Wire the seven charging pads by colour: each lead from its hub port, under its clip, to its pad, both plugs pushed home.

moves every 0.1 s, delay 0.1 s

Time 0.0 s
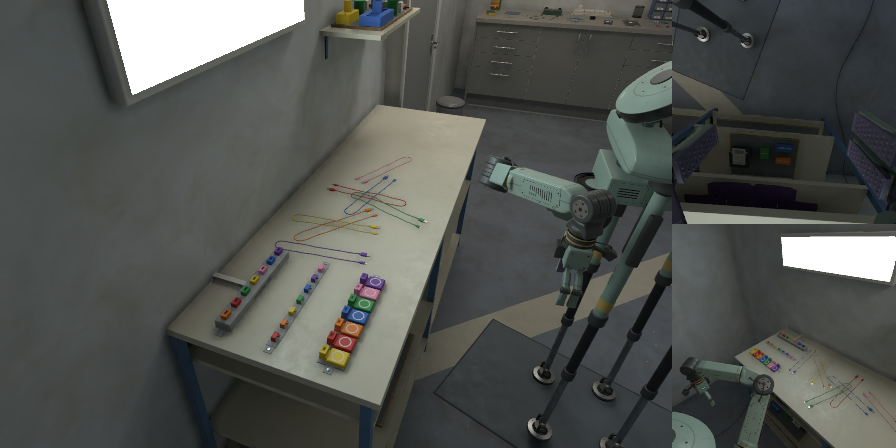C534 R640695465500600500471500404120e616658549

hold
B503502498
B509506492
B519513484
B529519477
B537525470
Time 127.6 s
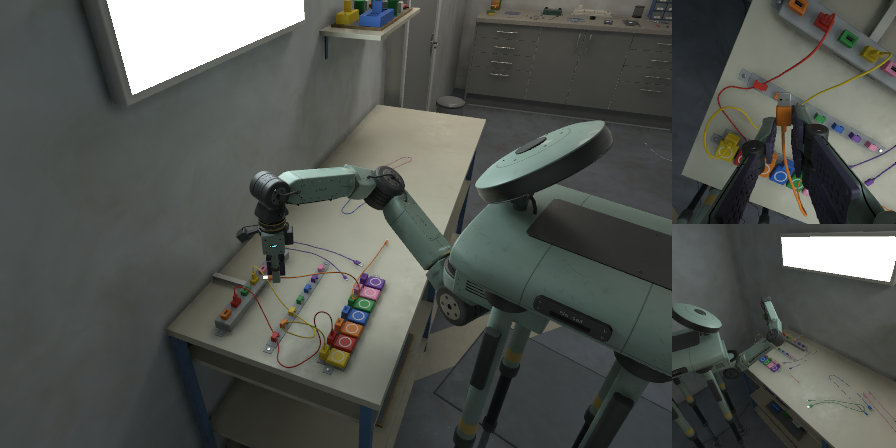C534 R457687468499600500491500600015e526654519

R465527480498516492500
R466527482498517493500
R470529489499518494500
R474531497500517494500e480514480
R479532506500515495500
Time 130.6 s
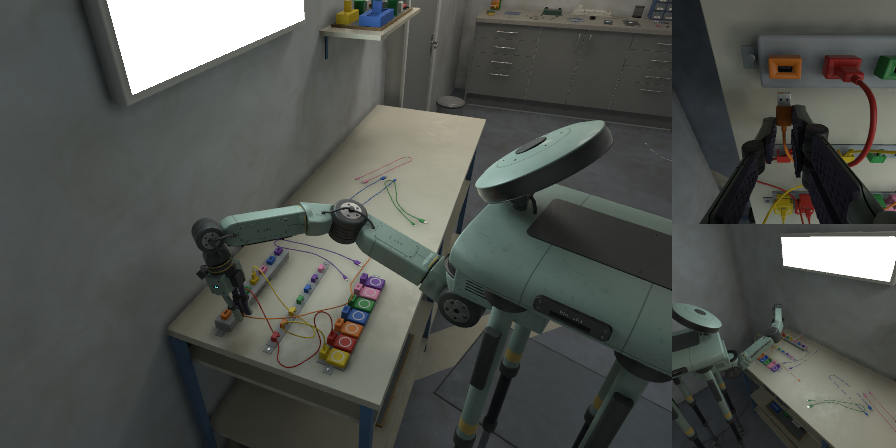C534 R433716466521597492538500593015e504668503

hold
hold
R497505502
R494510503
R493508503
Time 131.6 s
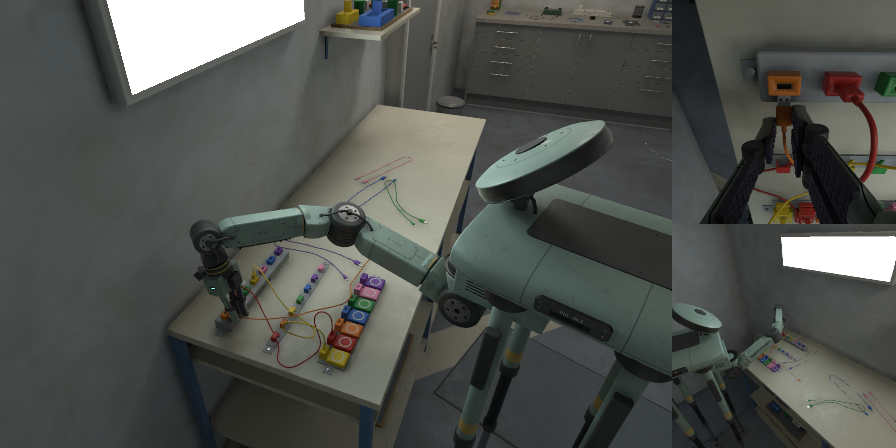C534 R430718467519598492538500593015e503670502

R494490503503500507500
R493490503503500507500
R493492503502500507500
R493494503502500507500
R492494504503500508500
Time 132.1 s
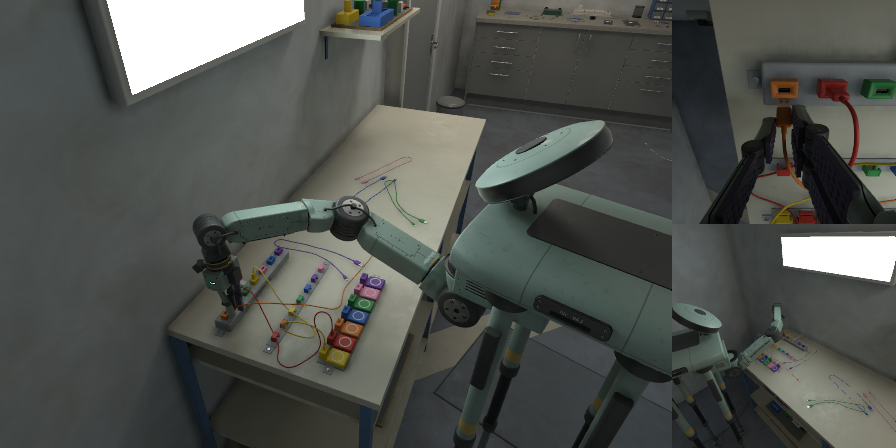C534 R428713468509600496538500593016e505666503

R492495504503500507500
R495498502502500504500
R498499501501500502490
R500496500
R501492500499500501500
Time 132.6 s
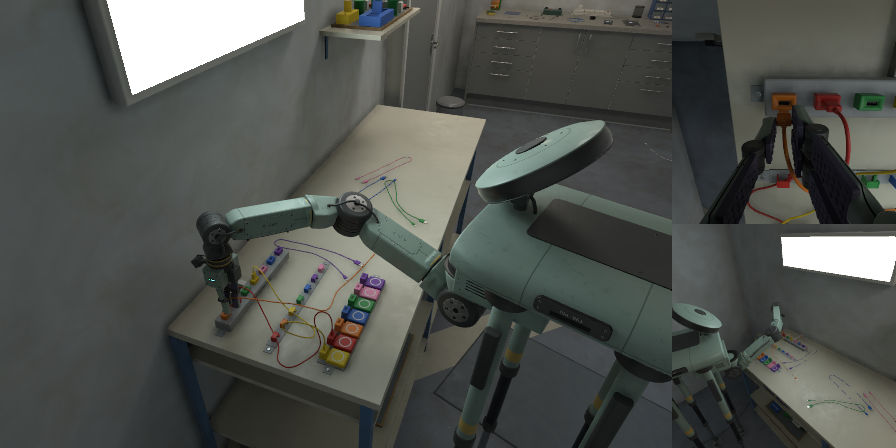C534 R425712469500600500538500593015e507664504

R497495502496500505500
R493500505493500509500
R494503504495500508500
R497503501498500506500
R499504499
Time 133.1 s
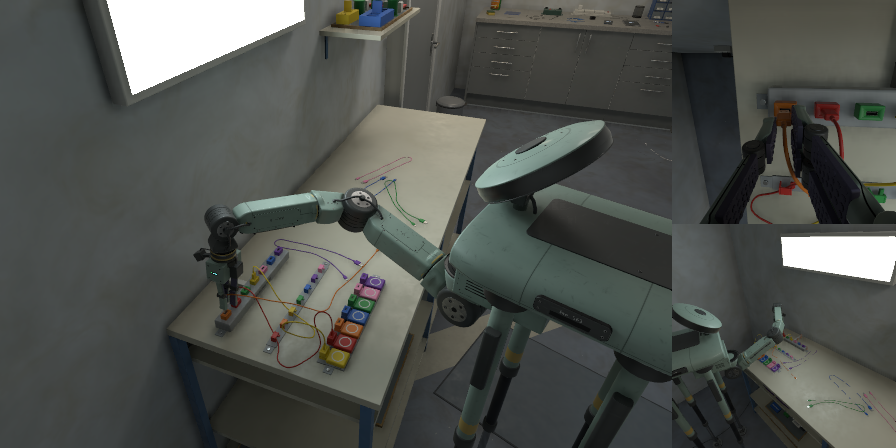C534 R423710471490599494537510592014e511664510

R500504500
hold
hold
R501501500
hold
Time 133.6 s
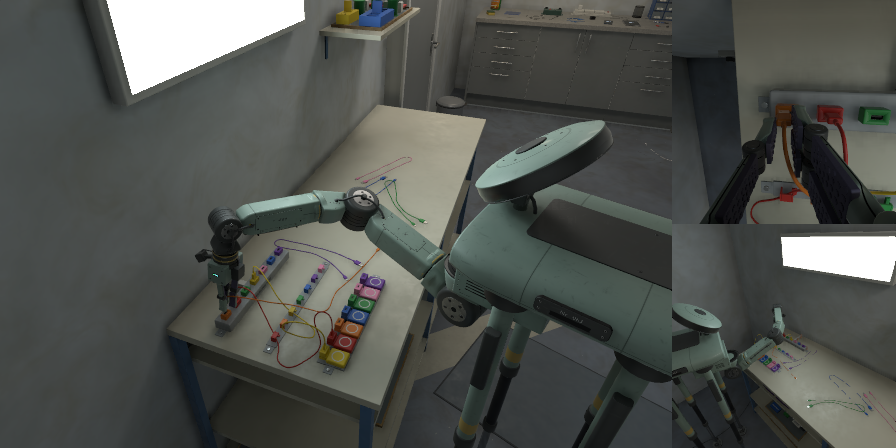C534 R423711471488599493537511592014e512664511

R503501500
R503501501
R503501503501500498500
R502501503502500497500
R500501502503500494500
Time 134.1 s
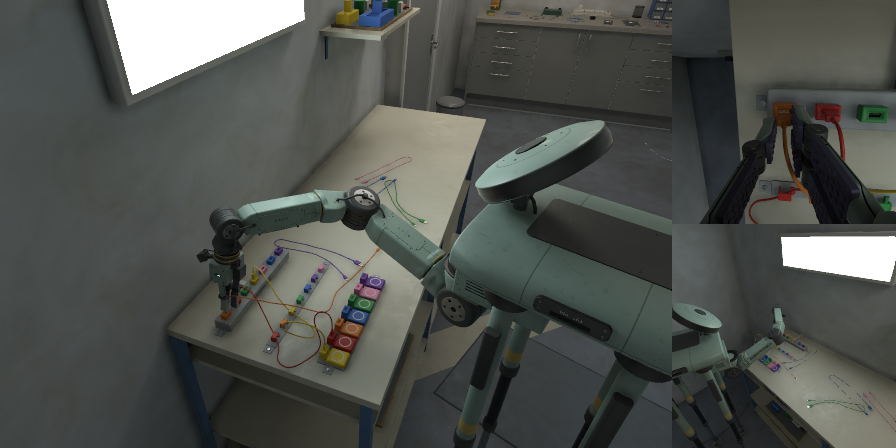C534 R424712471488599494537510592014e512664512

R498501502503500491500
R497503500504500492500
R497505499505500495500
R498503500
R498502501501500499500
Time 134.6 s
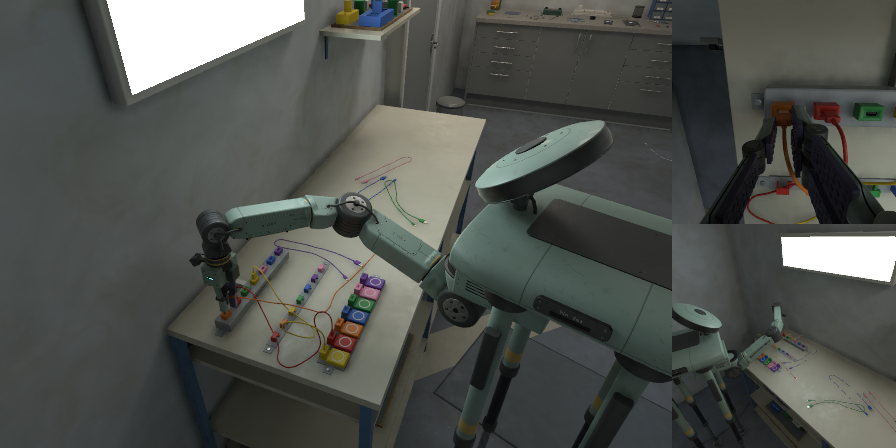C534 R423712471499600499537501593014e506665504

R499502501
hold
hold
R499506501
R499509501
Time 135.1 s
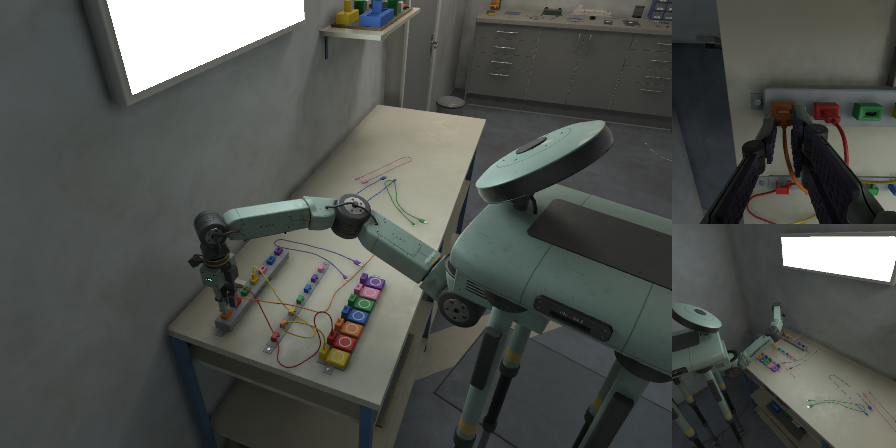C534 R422712471500600500537500593014e506665503

R500512501
R500514501
R499513501
hold
hold
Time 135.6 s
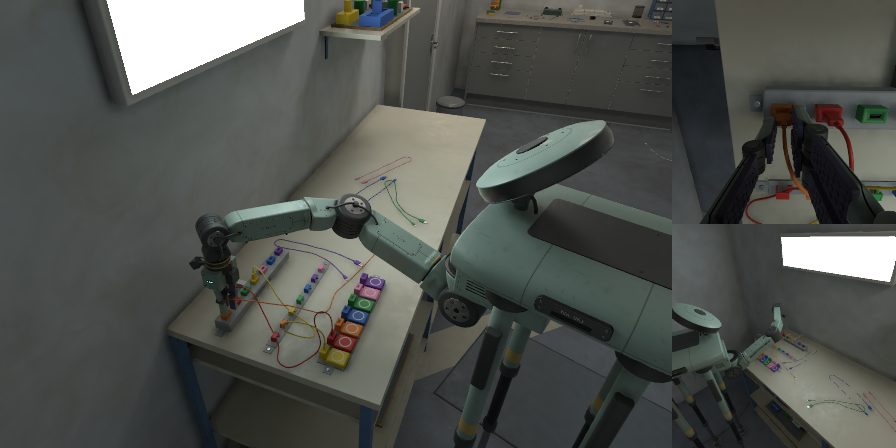C534 R422714471499600500537500593014e506665504

R500507501
R500504501
R500501501
R500498501
hold
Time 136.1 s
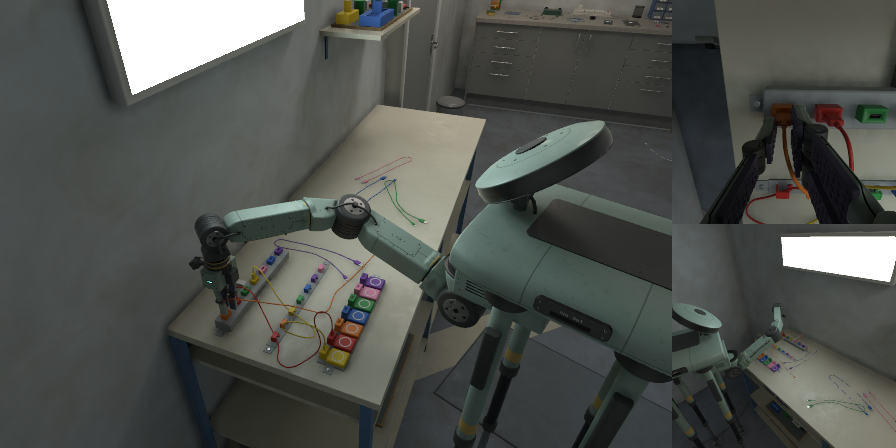C534 R422714471500600500537500593014e506665504

R500497500
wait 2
R500499501500500500512
R500498501
R500491500
R500483499
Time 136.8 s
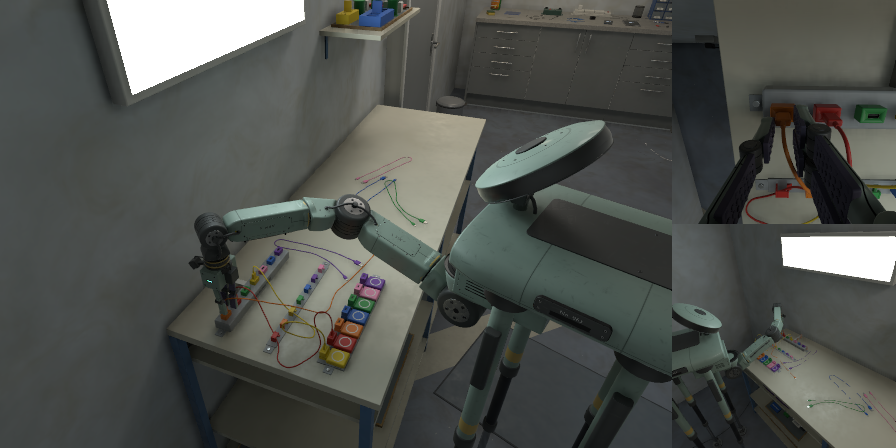C534 R422714471500600500537500593022e506665504

R502473499
R504468498
R510468496
R514472494
R515479494
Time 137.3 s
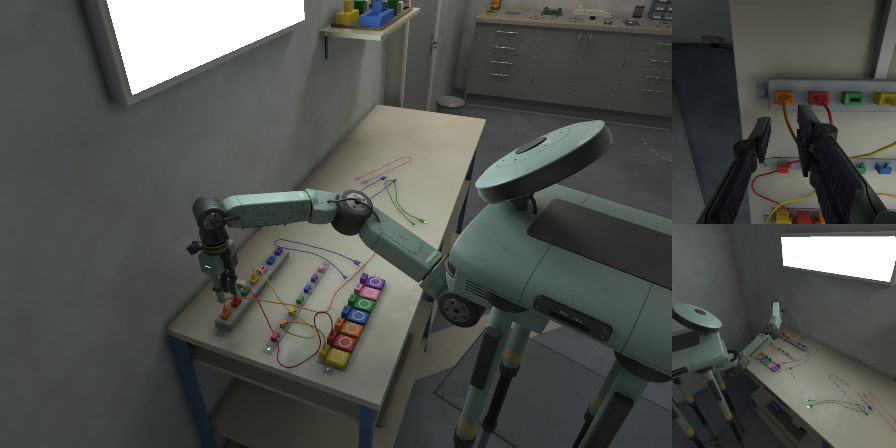C534 R424700470500600500537500593027e507659501

R512488495
R507494498
R502499499
hold
hold
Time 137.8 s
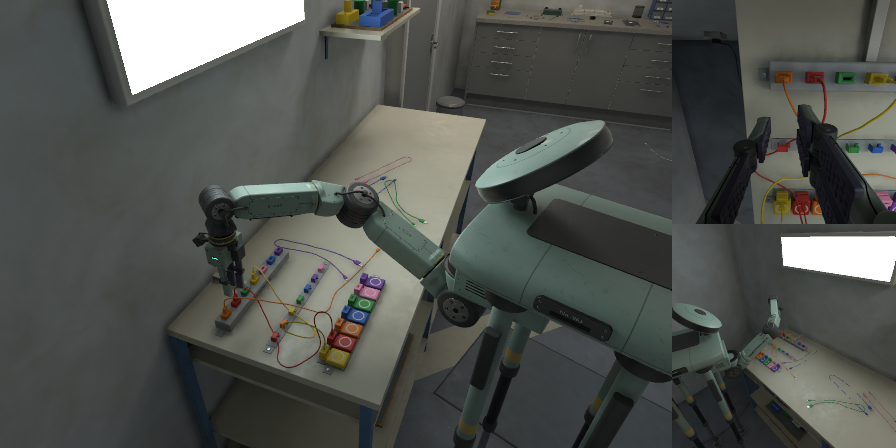C534 R429693468500600500537500593027e510655502

R507502501500495500500
R516504502500489500500
R525507503501482500500
R532509503500477500500
R534512503500475500500
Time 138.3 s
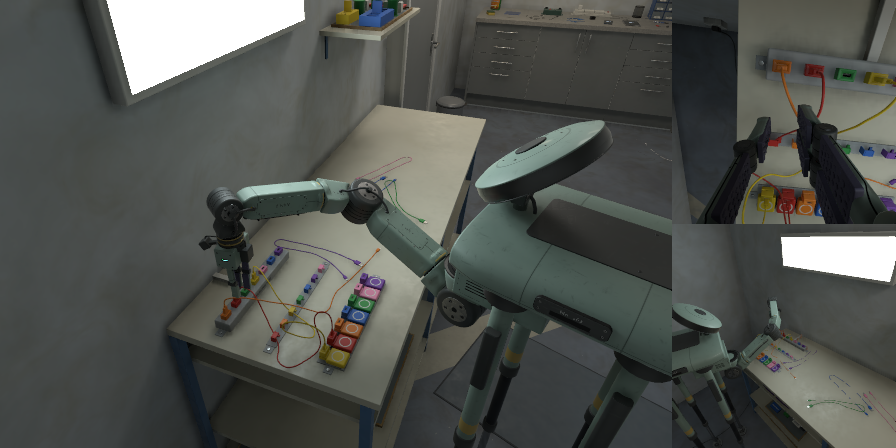C534 R436695468500600501522500597027e514655508

R534514504500474499494
R532518503500473499500
R529520503500474499500
R522518503500479499500
R514514502500486499500
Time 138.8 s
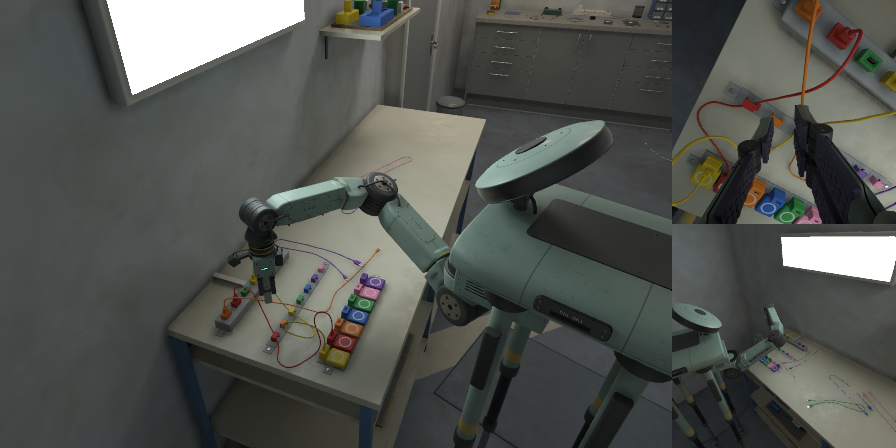C534 R453704470499600501475499597021e525659522

R507508500499493499500
hold
R500500500500500500500
hold
R500500501
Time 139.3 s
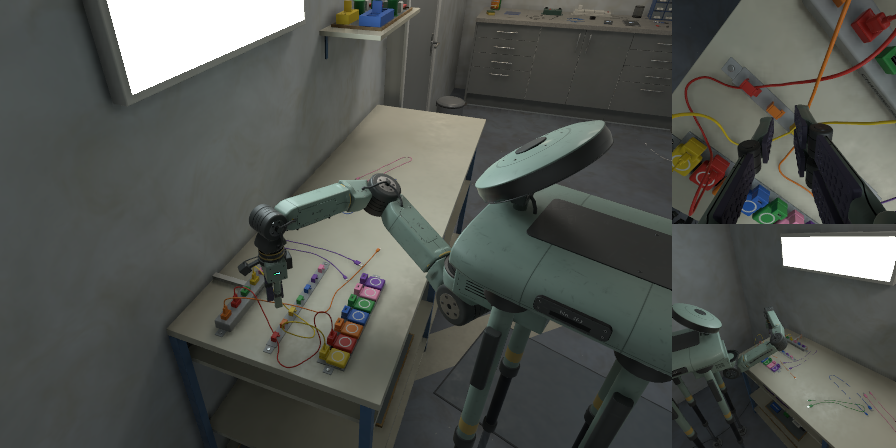C534 R457707471500600501462499593021e527661525

R502501508500504500500
R504502516500508500500
R505507519500510500500
R504512517500509500500
R502516511500506500500
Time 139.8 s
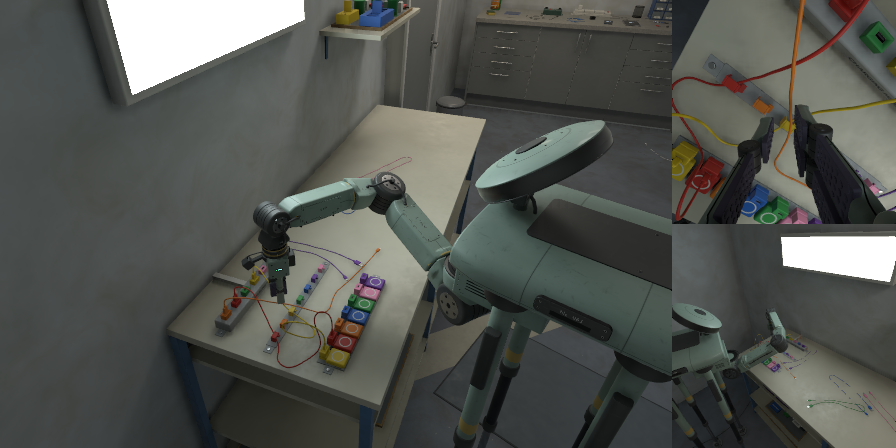C534 R458709477500600501473499596021e531662528

R501519504
R500519501
R500516500
R500509500
hold
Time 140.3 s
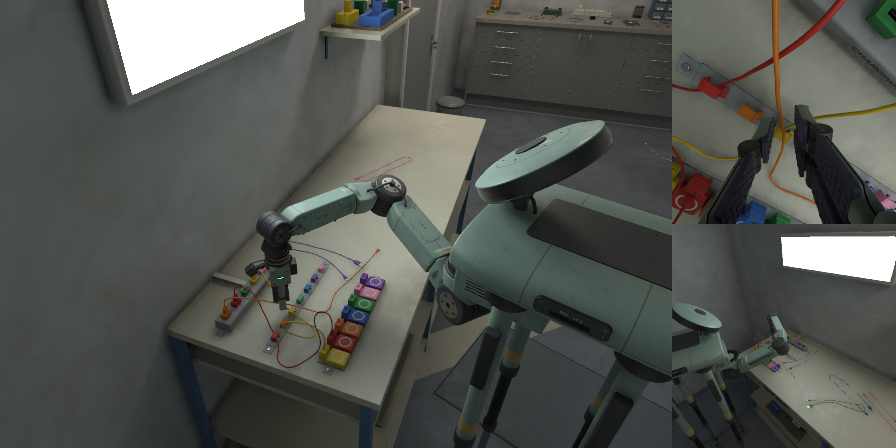C534 R459718479500600501477499597021e532665530

hold
R500500500500500500479
hold
hold
hold
hold
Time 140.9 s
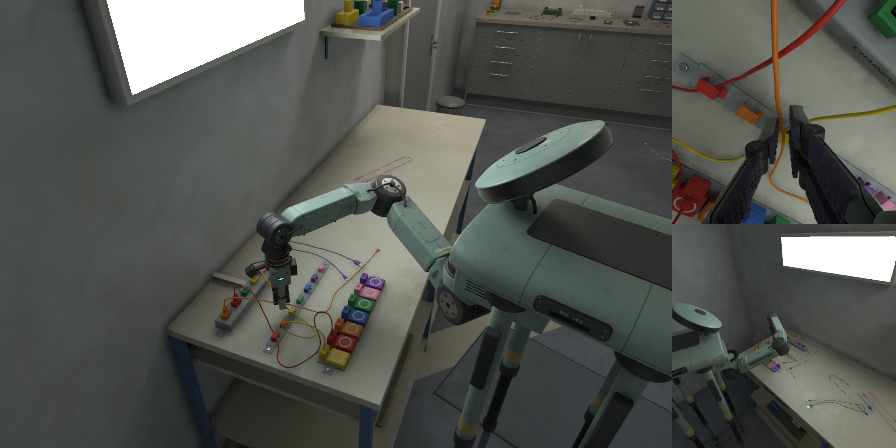C534 R459719479500600501477499597006e532666531

hold
hold
hold
hold
hold
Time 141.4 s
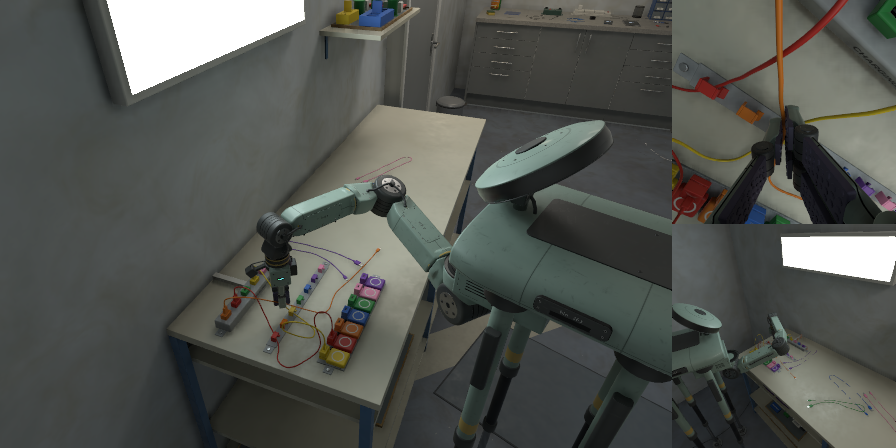C534 R459719479500600501477499597002e532666531

R499495497500510500500
R499491495500521500500
R500490493500527500500e497496496
R501493493500528500500e496504499
R501499494500529500500e497502499
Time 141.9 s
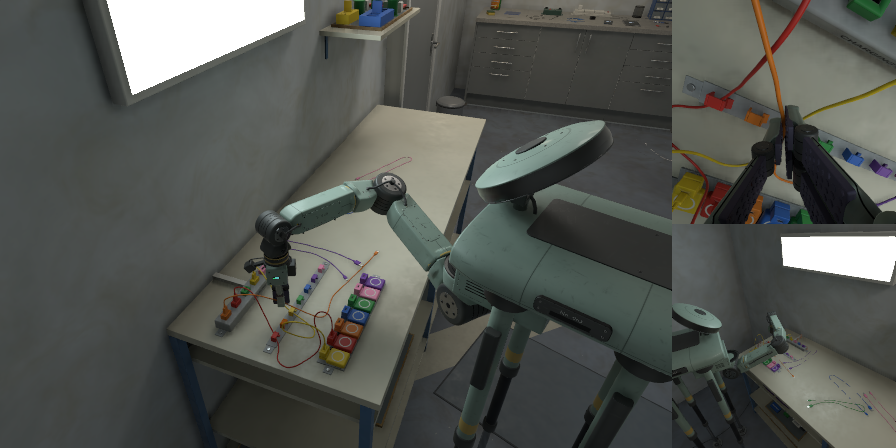C534 R459716477500600501502499600002e532663529

R500504496500527500500
R494511502500517500500
R487517507499506500500
R488520506
R494520502500501501500
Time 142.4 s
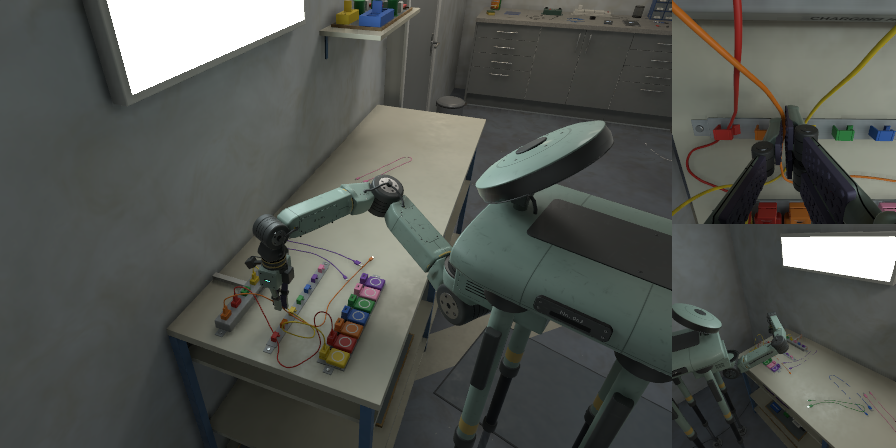C534 R456719477500600500538500593002e530665528

R496515496501506501500
R495510491500511500500
R494504487500514500500
R494500487500514500500
R495496489500512500500
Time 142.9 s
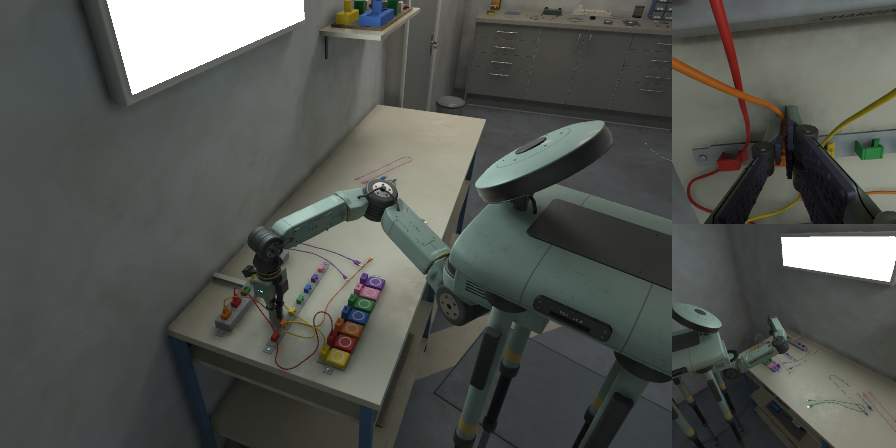C534 R453726474500600500550500587002e526667527

R497493493500508500500
R498492495500506500500
R498492496500505501516
R498495497
hold
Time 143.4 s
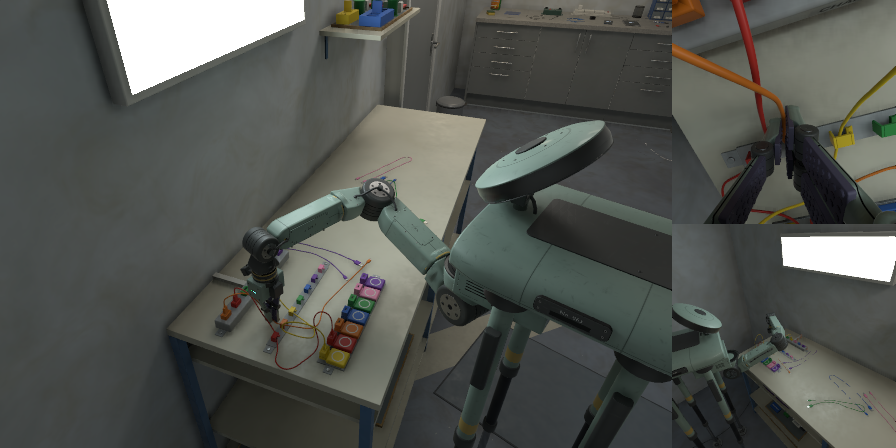C534 R451723470500600501563500578005e524664524

hold
hold
hold
R500499501500499499504
R501496501500496499500
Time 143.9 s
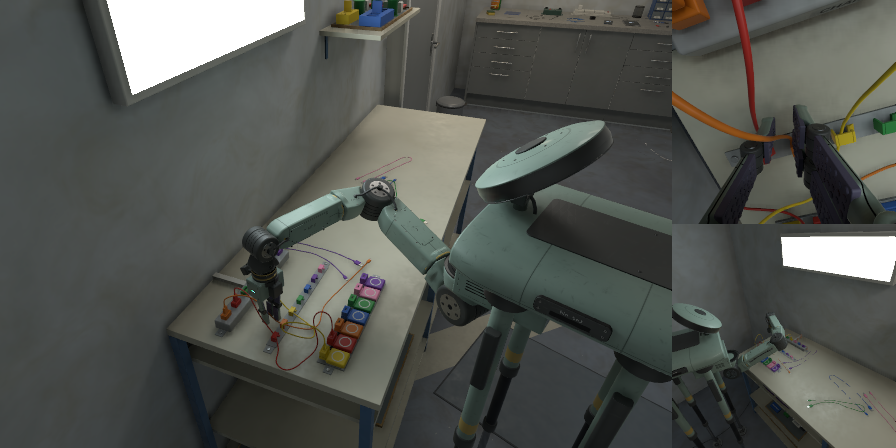C534 R451723470499600501563500577018e524664523

R501491502500492500513
R501483503500489500500
R502476504500487500514
R502474504500487500500
R502477504500488500500
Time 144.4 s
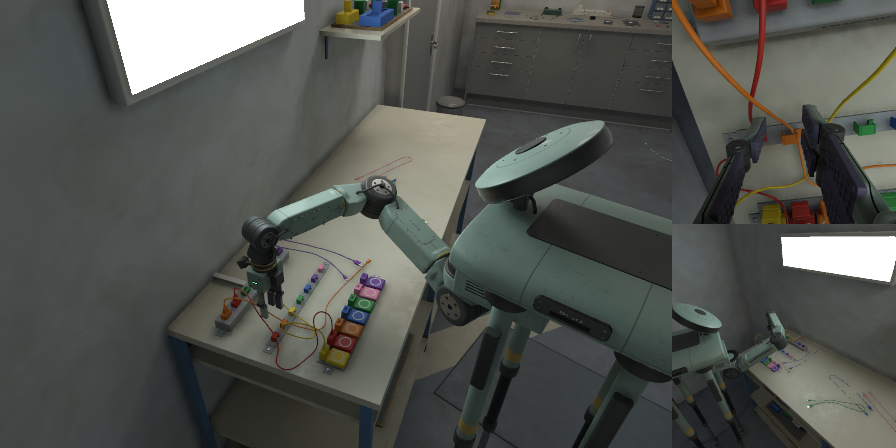C534 R452714471500600500549500587039e525662523

R501487502500493500500
R500496501
hold
R500500500500500500500
R500498500500499500500
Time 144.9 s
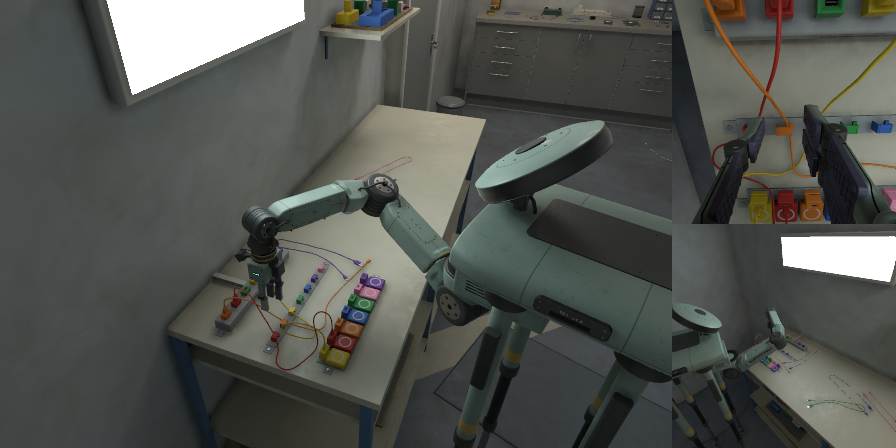C534 R452709472500600500541500591039e526660523

R500489500500496500500
R502479502500491500500
R513474511500485500500
R524476522500481500500
R533485532500480500500
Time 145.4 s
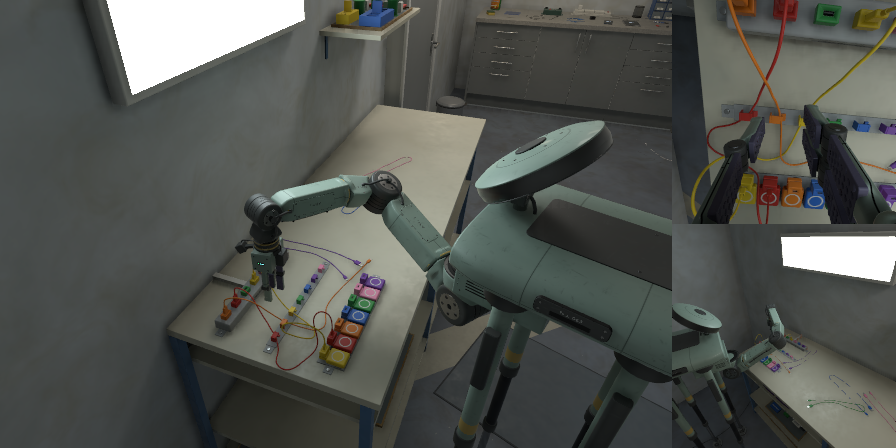C534 R455701475499600500525500597039e528658524

R537497534500481499500
R539504536500481499500e539516528
R539506536500481499500e539519526
R539508537500481499500e541520524
R539509536500482499500e546511518
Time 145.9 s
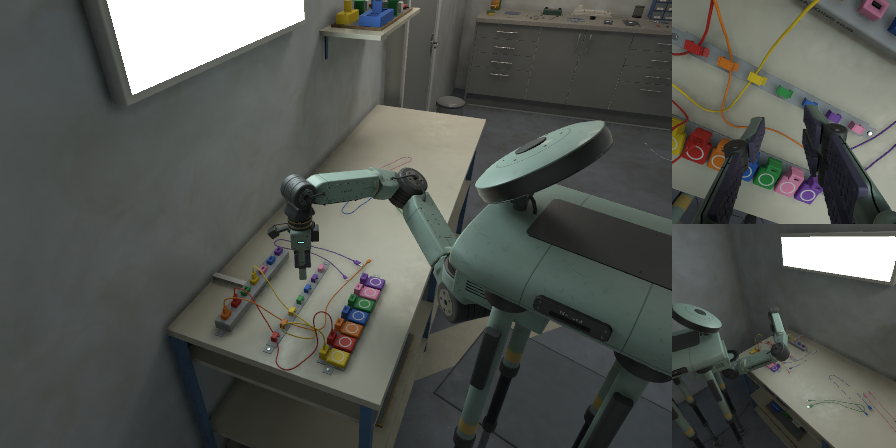C534 R475700494499600500490500599039e548663537

R539510536500482499500e551506514
R539510536500482499500e553502509
R538509535500482499500e552503506
R538509535500482499500e551503502
R538510536500481499500e551504499
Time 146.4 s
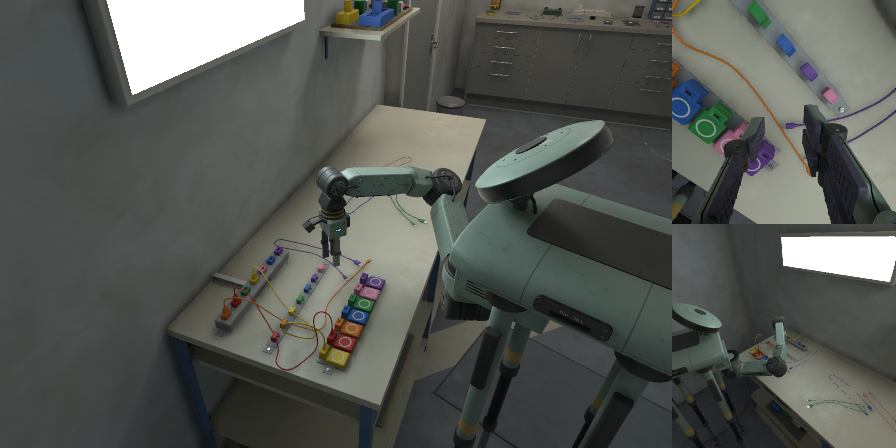C534 R496705513499600500457500590039e575668544

R537511535500481500500e549503495
R536514533501482500500e547506494
R532518529501482499500e541505493
R526523525500483499500e534504492
R521526520500485499500e526511495
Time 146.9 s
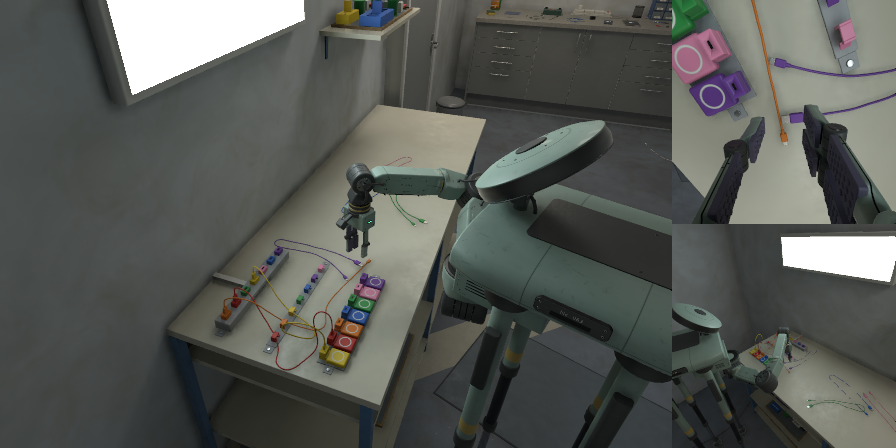C534 R515713530500600500430500571039e601671542

R516524514500488500500
R510520509500491500500
R504511505
R501504501
hold
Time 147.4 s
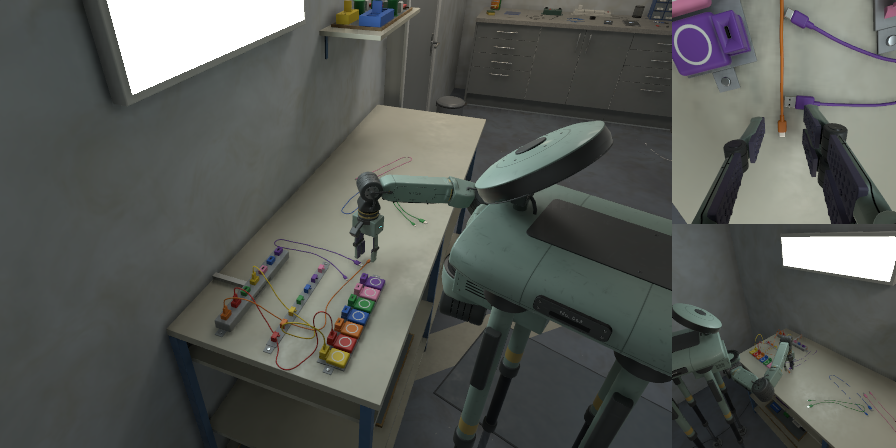C534 R520723536500600500419500559039e610677541

R500500500
R501500501501500500482
R504503504
R507507507500499500500
R506510507
